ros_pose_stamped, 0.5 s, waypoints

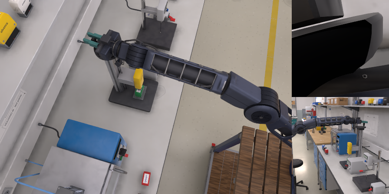R 322 1100 502, 17 98 -9, -99 17 0, 22. Camera -131 709 1241, 34 12 -93, 28 -96 -2
pose: {position: {x: 0.3219, y: 1.0997, z: 0.5021}, orientation: {x: -0.476, y: 0.563, z: 0.434, w: 0.518}}
gripper: {position: 0.0215}

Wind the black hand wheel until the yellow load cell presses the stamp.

pose: {position: {x: 0.3274, y: 1.1019, z: 0.5019}, orientation: {x: -0.476, y: 0.562, z: 0.435, w: 0.518}}
gripper: {position: 0.0182}
